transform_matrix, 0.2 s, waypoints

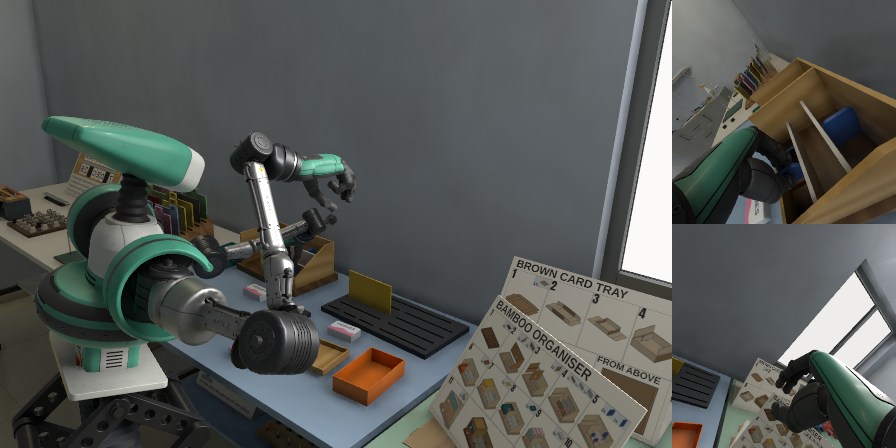R 399 -268 1255, 50 0 -87, 87 1 50, 18, tips 15 30 124, 24 63 125, 7 63 125, -10 41 66, -21 39 59. L 610 362 837, -2 11 -99, 28 -95 -11, 1, tips 15 -37 124, 24 -53 125, 6 -54 125, -10 -43 56, -22 -42 51. Base. Camera -198 -1226 1605, 50 80 -33, 85 -52 1
right matrix: -0.005 0.866 0.500 0.399 1.000 0.006 -0.001 -0.268 -0.003 0.500 -0.866 1.255; gripper: 0.018; thumb: 0.015 0.030 0.124; index: 0.024 0.063 0.125; middle: 0.007 0.063 0.125; ring: -0.010 0.041 0.066; little: -0.021 0.039 0.059
left matrix: 0.961 0.277 -0.022 0.610 0.277 -0.954 0.111 0.362 0.010 -0.112 -0.994 0.837; gripper: 0.001; thumb: 0.015 -0.037 0.124; index: 0.024 -0.053 0.125; middle: 0.006 -0.054 0.125; ring: -0.010 -0.043 0.056; little: -0.022 -0.042 0.051
base: 0.000 0.000 0.000

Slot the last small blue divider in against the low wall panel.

right thumb: 0.015 0.031 0.124
left matrix: 0.961 0.275 -0.021 0.610 0.275 -0.955 0.113 0.362 0.011 -0.114 -0.993 0.831; gripper: 0.000; thumb: 0.018 -0.051 0.119; index: 0.022 -0.046 0.123; middle: 0.006 -0.048 0.122; ring: -0.011 -0.043 0.055; little: -0.021 -0.041 0.051
